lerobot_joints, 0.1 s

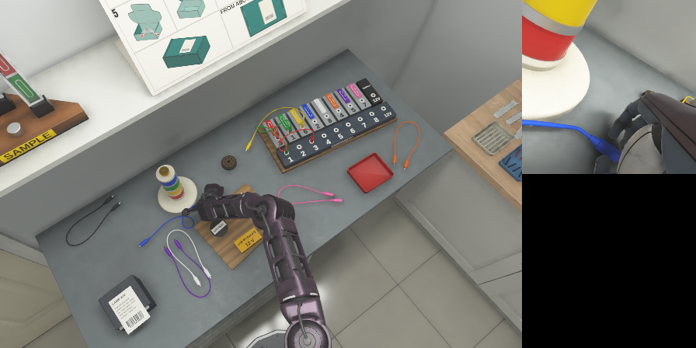R joints 81 56 -123 70 52 -51 106, 519 -477 6, 0 0 -100, 44 -90 0, 12, tips 14 22 90, 14 57 91, 6 36 62, -8 33 55, -18 33 50. Torso joints 790. Base. Camera 140 -115 1261, 19 -38 -91, -91 -42 -2
{"j1.pos": 81.3, "j2.pos": 56.2, "j3.pos": -123.2, "j4.pos": 69.6, "j5.pos": 52.4, "j6.pos": -50.9, "j7.pos": 106.5, "grip.pos": 15, "thumb_x.pos": 14.2, "thumb_y.pos": 22.2, "thumb_z.pos": 90.4, "index_x.pos": 14.4, "index_y.pos": 56.8, "index_z.pos": 91.3, "middle_x.pos": 5.6, "middle_y.pos": 36.5, "middle_z.pos": 62.2, "ring_x.pos": -8.1, "ring_y.pos": 33.3, "ring_z.pos": 54.5, "little_x.pos": -18.1, "little_y.pos": 32.6, "little_z.pos": 49.6, "t1.pos": 790.3, "forward.pos": 0.0, "left.pos": 0.0, "turn_left.pos": 0.0}

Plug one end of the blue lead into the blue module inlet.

{"j1.pos": 85.2, "j2.pos": 58.9, "j3.pos": -122.4, "j4.pos": 73.9, "j5.pos": 52.8, "j6.pos": -54.5, "j7.pos": 104.3, "grip.pos": 15, "thumb_x.pos": 14.2, "thumb_y.pos": 22.1, "thumb_z.pos": 90.4, "index_x.pos": 14.4, "index_y.pos": 56.7, "index_z.pos": 91.2, "middle_x.pos": 5.6, "middle_y.pos": 36.6, "middle_z.pos": 62.5, "ring_x.pos": -8.1, "ring_y.pos": 33.3, "ring_z.pos": 55.3, "little_x.pos": -18.0, "little_y.pos": 32.4, "little_z.pos": 48.8, "t1.pos": 790.3, "forward.pos": 0.0, "left.pos": 0.0, "turn_left.pos": 0.0}
